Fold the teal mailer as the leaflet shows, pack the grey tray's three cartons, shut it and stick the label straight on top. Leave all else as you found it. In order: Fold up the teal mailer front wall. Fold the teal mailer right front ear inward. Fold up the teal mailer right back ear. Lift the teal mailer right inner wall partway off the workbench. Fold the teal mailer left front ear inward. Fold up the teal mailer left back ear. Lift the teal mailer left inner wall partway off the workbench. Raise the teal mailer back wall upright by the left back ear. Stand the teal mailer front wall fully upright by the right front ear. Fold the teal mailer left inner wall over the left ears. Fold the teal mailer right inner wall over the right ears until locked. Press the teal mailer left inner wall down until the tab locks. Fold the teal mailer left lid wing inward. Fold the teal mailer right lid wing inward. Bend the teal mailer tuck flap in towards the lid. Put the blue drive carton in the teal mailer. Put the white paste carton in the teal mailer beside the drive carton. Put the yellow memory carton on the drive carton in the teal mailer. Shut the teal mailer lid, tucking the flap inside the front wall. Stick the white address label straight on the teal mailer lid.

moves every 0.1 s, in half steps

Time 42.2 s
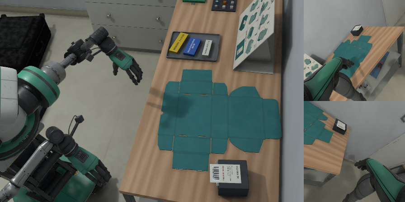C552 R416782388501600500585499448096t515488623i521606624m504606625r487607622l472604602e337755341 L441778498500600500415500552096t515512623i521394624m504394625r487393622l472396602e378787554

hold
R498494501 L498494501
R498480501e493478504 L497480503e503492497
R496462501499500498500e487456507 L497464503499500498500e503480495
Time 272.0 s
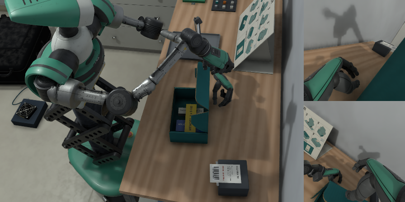C552 R536749474495599515599507487064t515507625i524586626m507587626r490540566l479539559e448734428 L542811479462570439415500552010t515466624i524441625m506441626r490460566l478461560e470772571

R492508502 L500458601496492499500
R492506502 L482450588490484503500
R492506502 L459446565487476505500e451490606
R492506500 L445446541483472507500e446480603
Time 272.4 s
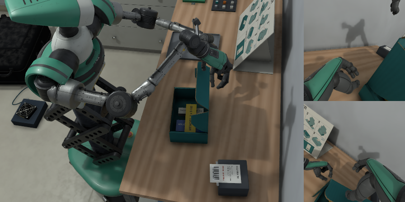C552 R535751474495599515599507487064t515507625i524586626m507587626r490540566l479539559e448736426 L540801497469566431409501542010t515466624i524441625m506441626r490460566l478461560e463771590

R492508500 L432448526483470507500e445472597
R492508500 L430450516484472508500
R492508500498500501500 L432460499489482505500
R494506500 L440472483495492503500
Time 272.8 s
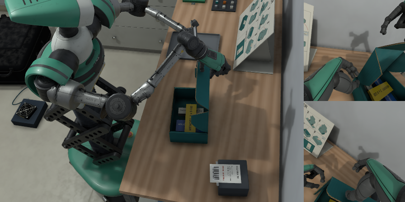C552 R533752474495599515599507487064t515507625i524586626m507587626r490540566l479539559e447737425 L527791501481557420403501524010t515466624i524441625m506441626r490460566l478461560e453765607

R494508502 L455488470
R490510503 L471496468
R480516501 L484502479
R466520503498500501500t500501500i500499500m500499500 L490504492
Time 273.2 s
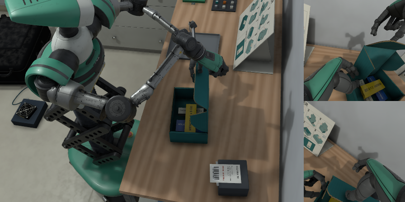C552 R531755475495599514599507487064t515507625i524586626m507587626r490540566l479539559e446739424 L520790495481556420403500523010t515466624i524441625m506441626r490460566l478461560e452765608

R460524504 L492506500
R460528506496500501500 L492504502
R466534505t501500500 L494504502
R472538503t501503500i500499500m500497500 L496506499
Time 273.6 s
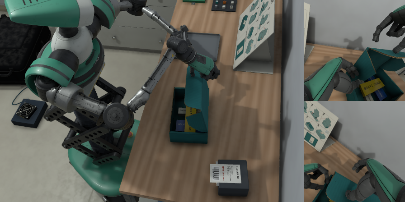C552 R523760476495599512599507487062t514508624i524586626m507586626r490540566l479539559e443744419 L518791496481556419403500523010t515466624i524441625m506441626r490460566l478461560e451765609

R474542505498498501500t501505500i500496500m500495500 L496506499
R474544505m500495500 L494506500
R472542505495500497500t500505500i500496500m500494500 L492508502
R470540504494500493500t500504500i500496500e482520478 L492510502
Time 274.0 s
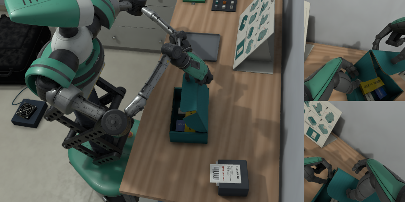C552 R517768477495599510599506487054t515511624i524582626m507580626r490540566l479539559e441750416 L517793496481556419403500523010t515466624i524441625m506441626r490460566l478461560e451765609

R466538505493500487500t500504500i500496500e476520473 L492512502
R462536504493500481500t501500500i500500499 L492514502
R460534504491500475500t501505500i500498500m500497499r500500499 L494512502i500499501
R462536504490502470500t501507500i500498500m500496499r500501498l500500498 L496510499
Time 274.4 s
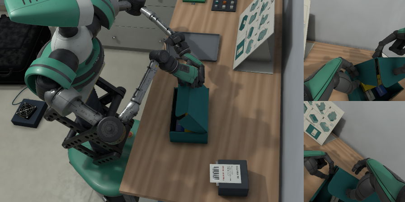C552 R510775477508600505599493487051t515512624i524579625m507577626r490540566l479539559e435754411 L515795496481556420403500523010t515466624i523441625m506441626r490460566l478461560e449765610

R464538505489502466500r500500497 L498506499
R466542505489500466500r500500497l500500498 L498506499i501498500
R468548504489500466500t500501500m500503500r500500502l500500501 L500504500
R472550505491502467500r500500502
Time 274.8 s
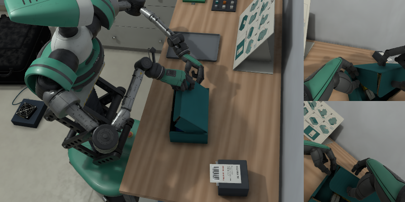C552 R503782478531595497594469488044t515517624i524577626m507574625r490540563l478539557e429760406 L514797496481556419403500523010t515466624i524441625m506441626r490460566l478461560e449766610

R484536502494502479500
Rr500500501l501500501 Li500497501
hold
R504502499
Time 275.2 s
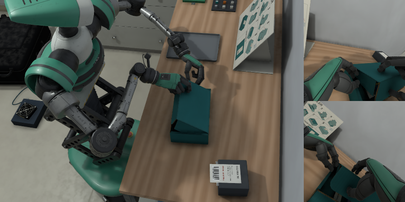C552 R501786479540592495591460488046t515516624i524577626m507577625r490540566l479539559e426763406 L515797496481556419403500523011t515466624i524440626m506441626r490460566l478461560e449766610

Rt500502501
Li501499500
hold
Rt500502500 L499500498
hold
Li501500500
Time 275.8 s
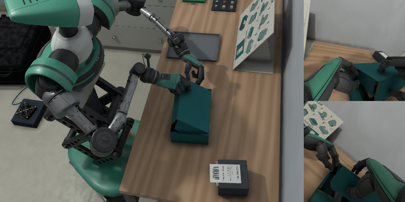C552 R501786479539592494591460488046t515516625i524577626m507577625r490540566l479539559e426763406 L515797496481556419403500523011t515466624i524440625m506441626r490460566l478461560e449766610

Li500501500
hold
Rt500502499i500500499 L505500503
L522500527500504500500
Ri500501500 L543502545504508499500
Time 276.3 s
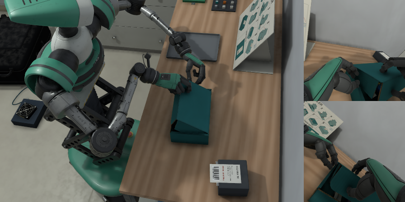C552 R501786479539592494591460488046t515516624i524577625m507577625r490540566l479539559e426763406 L517797500480556420403500525011t515466624i524441625m506441626r490460566l478461560e449764610

Rt500502500i500500501 L570510529507516496500
L588520497511524495500
L595524475513530495500
L591526470514530492500
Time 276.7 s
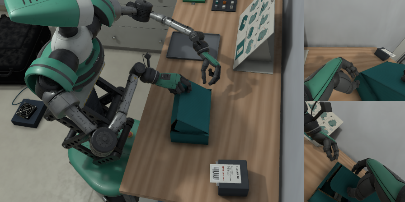C552 R501786479539592494591460488047t515516624i524577626m507577625r490540566l479539559e426763406 L534801499468563429409501542011t515466624i524441625m506441626r490460566l478461560e458769599

Rt501503500 L586530465514528492500
L572532458513524495500
L541532442509514496500
L510532429
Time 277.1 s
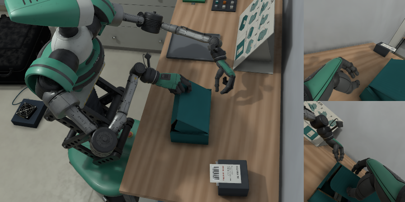C552 R501786479539592494591460488046t515516624i524577626m507577625r490540566l479539559e426763406 L545807488460569439417500555011t515466624i524441625m506441626r490460566l478461560e471769575

L493534425
L486530431
Rt500503500 L482518449
R502508499499500496500e499498496 L480508470
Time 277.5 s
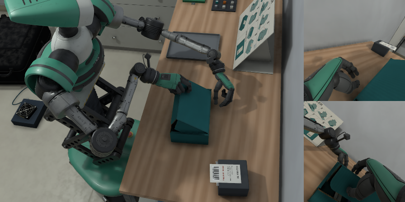C552 R501786479540592494591460488046t515516624i524577626m507577625r490540566l479539559e426763406 L542811476461570440416500555011t515466624i524441625m506441626r490460566l478461560e471772567

R501528498499504488500i500500499e493510498 L486502487500500500500
R497546497497506480500e485524500 Le502496506
R485546500498504484500t500504500
R476534502499502496500
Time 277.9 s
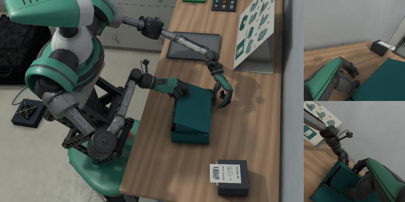C552 R500793479548587492586451486047t515517624i524579625m507579625r490540566l479539559e424767406 L541811475461569440416500555011t515466624i524441625m506441626r490460566l478461560e471772568

R476530502501500512500i500499500
R478532504503500526500i500499500m499498500
R484534502505500534500t500498500i500497500m499496500
R488536503507500533500t500497500m499495500
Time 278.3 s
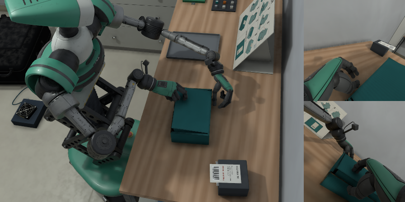C552 R495800479532595494593467485046t515519624i524578625m506581626r490540566l479539559e423768406 L541812475461569440416500555011t515466624i524441625m506441626r490460566l478461560e471772568

R494532502504500522500m500493499
R498524501503500510500e502500501
R498514501m500495499
hold
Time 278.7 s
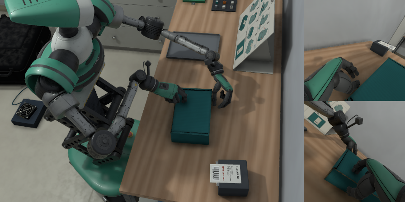C552 R495803479526596496595473485046t515517624i524577625m506578625r490540566l479539559e424768407 L540812475461569440416500555011t515466624i524441625m506441626r490460566l478461560e471772568

hold
Rm500495501
Ri500500501m500494501
hold
Rm501494500
hold
R500502500t500503500i500495499 L503494503t500503500i500496500m500496500
R500470500t500505500i500493499m500494500 L514474513t500505500i500495500m500494500
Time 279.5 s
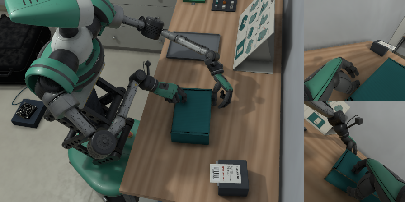C552 R495803479527596495595473485045t515517624i524577626m507578625r490540566l479539559e424768407 L541811475461570440416500555012t515467624i524440625m506440626r490460566l478461560e471772568

R501436496 L526452526t500503500i500497500m500497500
R505416480499500496500t500504500i500497500m500496500 L525436539t500506500i500494500m500494500
R506426459498500492500t500501500i499500500m500499500e491464467 L513432550501502498500t501511500i500489500m500490500
R508452436499500488500t500508499i499496500m500495499r500500499l500500499e466466449 L496432557504510493500t501512500i500488500m500488500
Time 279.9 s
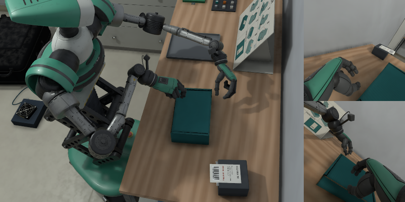C552 R495789475528596495595471485034t515522624i524571625m507571625r490540566l479539559e424763403 L545800483461570440417501555027t515474624i524432625m506432626r490460566l478461560e473767573

R512474418498498484500t500501500i500499500m500499500r499500500l500499500 L484438556509518485500
R514490412497498482500t500509498i500496499m500495498r500500499l500500499 L474454542511526480500
R513496410497498482500t500498500i500501500m500501500r500500501l500500501 L471468530513528480500
R515496409499500482500 L469478523513530480500
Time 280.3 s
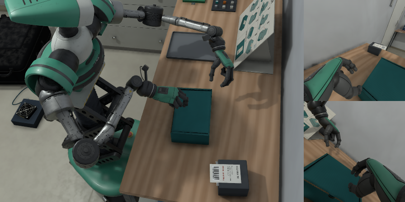C552 R498785458539592494591460487024t515528623i523568625m506568624r490540565l479539559e411759391 L541790493462579452426506568044t515482624i524424625m506424626r490460566l478461560e473763581

R515494409499500482500 L470482520513528478500
R514496412497500482500m500501501e432470462 L470484518513528478500
R513496410497498482500 L468482519513530478500
R513496410497498482500 L468482521513530478500
